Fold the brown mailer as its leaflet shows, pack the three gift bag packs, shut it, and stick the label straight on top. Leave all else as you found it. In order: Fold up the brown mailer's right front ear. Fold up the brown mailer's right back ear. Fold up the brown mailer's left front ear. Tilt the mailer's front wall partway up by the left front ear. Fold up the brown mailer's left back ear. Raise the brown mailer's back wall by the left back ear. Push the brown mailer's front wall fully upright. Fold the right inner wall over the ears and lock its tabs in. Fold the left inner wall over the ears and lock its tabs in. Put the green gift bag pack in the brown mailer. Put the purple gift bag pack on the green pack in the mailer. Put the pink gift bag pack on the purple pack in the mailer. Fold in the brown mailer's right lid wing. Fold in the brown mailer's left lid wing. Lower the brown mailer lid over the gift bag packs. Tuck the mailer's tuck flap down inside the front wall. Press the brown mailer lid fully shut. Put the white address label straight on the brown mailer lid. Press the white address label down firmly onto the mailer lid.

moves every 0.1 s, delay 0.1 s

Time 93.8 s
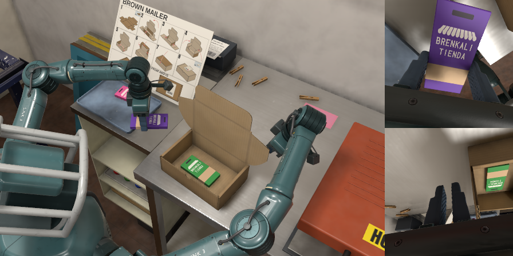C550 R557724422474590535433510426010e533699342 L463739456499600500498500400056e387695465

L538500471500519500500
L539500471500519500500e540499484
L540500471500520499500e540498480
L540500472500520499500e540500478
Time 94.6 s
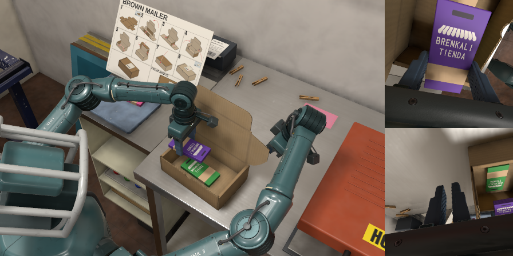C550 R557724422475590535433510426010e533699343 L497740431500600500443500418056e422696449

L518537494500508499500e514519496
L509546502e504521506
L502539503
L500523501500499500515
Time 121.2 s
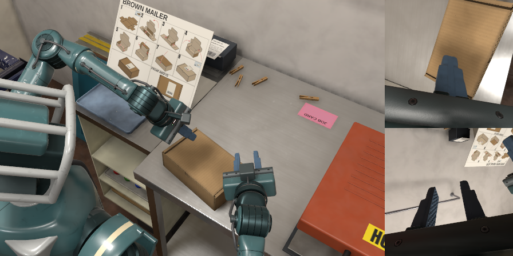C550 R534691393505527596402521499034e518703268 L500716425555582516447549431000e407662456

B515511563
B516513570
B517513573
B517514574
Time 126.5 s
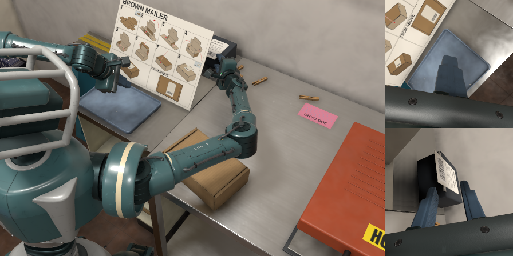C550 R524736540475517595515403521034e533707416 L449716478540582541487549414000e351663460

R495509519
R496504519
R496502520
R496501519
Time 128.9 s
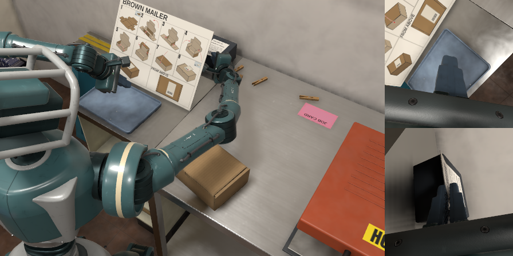C550 R520741554475517595515403521005e521711430 L449716478540582541487549414000e351663460

hold
hold
hold
hold
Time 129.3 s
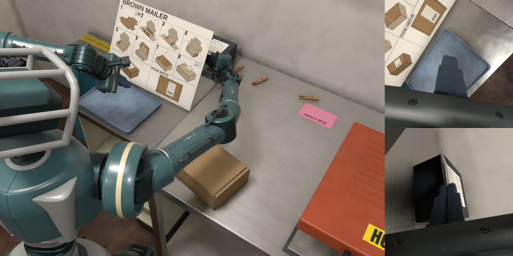C550 R520741554475517595515403521000e521711430 L449716478540582541487549414000e351663460

hold
R500491500
R501481500
R501474499
R502471497
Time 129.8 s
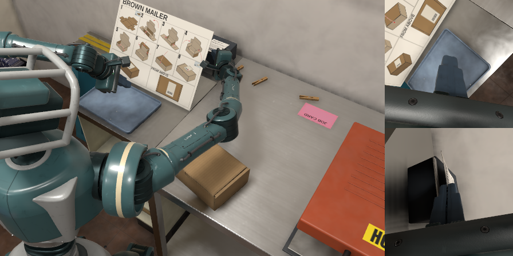C550 R521736554475517595515403521000e522708430 L449716478540582541487549414000e351663460

R510472492
R520476486
R531485477
R538492470
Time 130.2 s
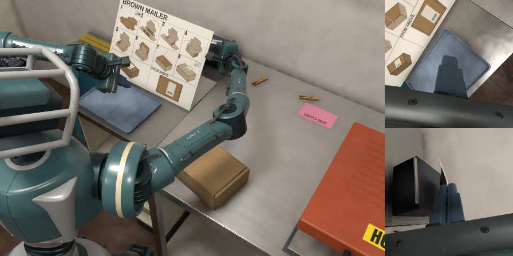C550 R526725549475517595515403521000e526700426 L449716478540582541487549414000e351663460

R540496467500500500500
R538496464 L501501501
R529496459 L503504504499499498500
R517497454e519492454 L506507507497499497500
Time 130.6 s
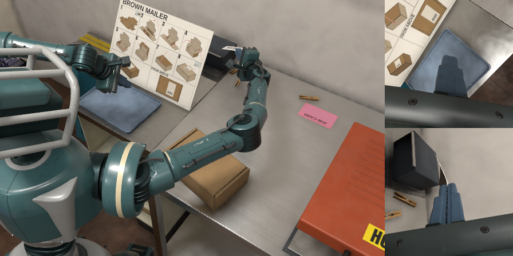C550 R543722534476517595515403521000e535698413 L449717479541582541487549414000e352663460

R502498451 L507508509496499496500
R488499451 L507509509496499496500
R477500453 L507509509497499496500
R473499455500500501500 L507509509497498496500
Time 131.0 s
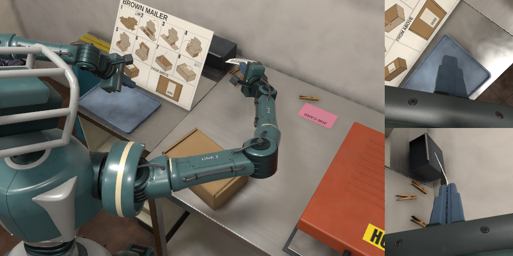C550 R543722513476517595514403521000e542696391 L452720482545582536491545411000e352667463

R471499455 L507509509496498496500
R471499455 L507509509496499496500
R470499456500499500500 L508508509497499496500
R469499457500498500500 L507508509497498496500
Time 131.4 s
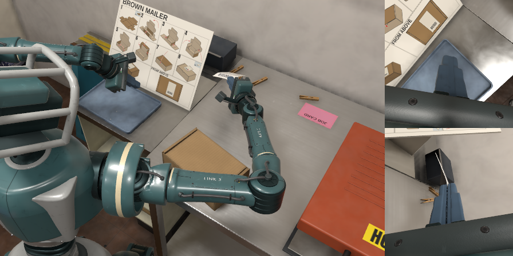C550 R530722493476517596515403521000e544700369 L455724486549581533496540408000e353672465

R466500460500497500500 L507509509496498496500
R462500463500496500500 L507509509496499496500
R458501469500494500500 L507508509497499496500
R454502474500492501500 L507507509497499496500
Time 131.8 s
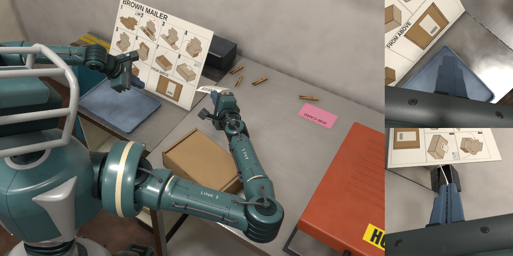C550 R515722476472517594514403522000e540701352 L459728490553580530500535406000e354677466

R452503480500491501500 L504505506
R450504484500489500500
R449504485500489500500
R453503487500490500500
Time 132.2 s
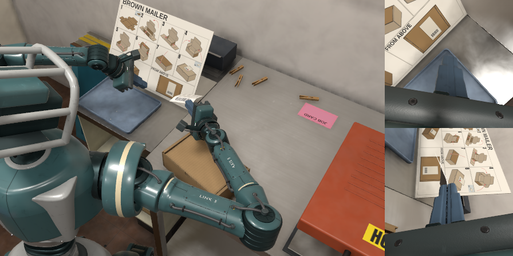C550 R494723468459517589511403524000e538701347 L460730492555579528502533406000e355680467

R470503492500493500500 L500500500
hold
R499500500
hold
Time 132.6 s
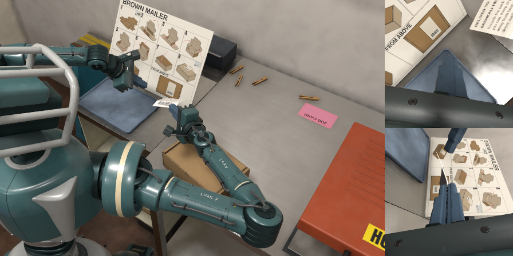C550 R484724465452517586509403524000e539702349 L460730492555579528502533406000e355680467

B500500499
B499500492
R501500500 B497501478
B494501463
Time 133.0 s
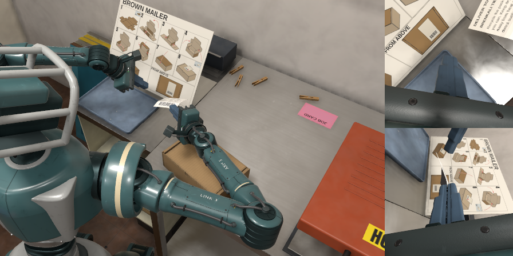C550 R485724463453517587509403524000e539702348 L462730491555579527500533406000e356680467

B492502449
B491503440
B491503432
B491503429
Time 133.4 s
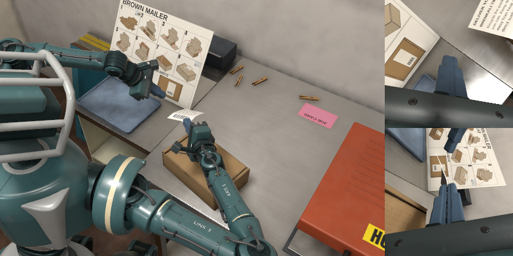C550 R497724447468517593513403522000e533702327 L479730478559579518485533407000e369680471

B490503430
B491503435
B492502441
B493502451
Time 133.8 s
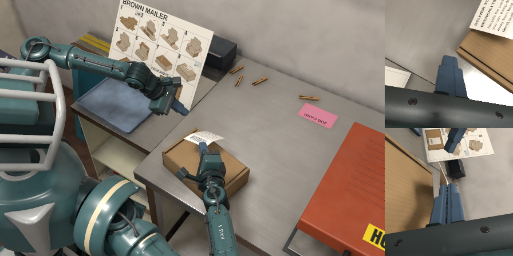C550 R509724423488517598517403519000e519702298 L497730457561579506466533412000e388680473

B495501465
B497501481
hold
hold
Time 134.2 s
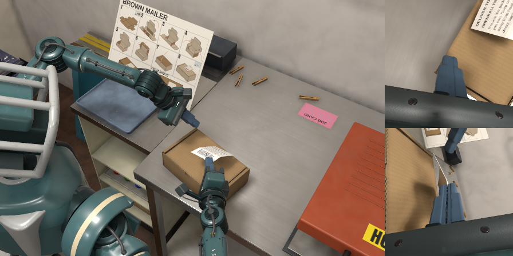C550 R512724411497517598519403517000e509702284 L504730447562579500458533415000e399680472

hold
hold
hold
R500504499503501503500
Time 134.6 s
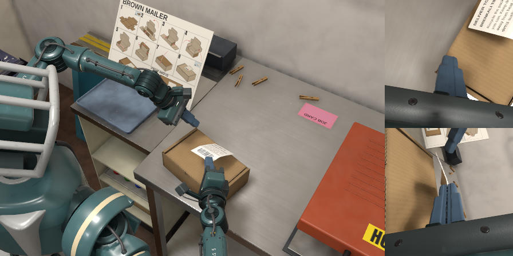C550 R512724412496517598519403518000e509702284 L503730447562579500458533415000e399680472

R500507499505502505500
R500507500506502506500
R499507500505501505500
R499506501504501504500
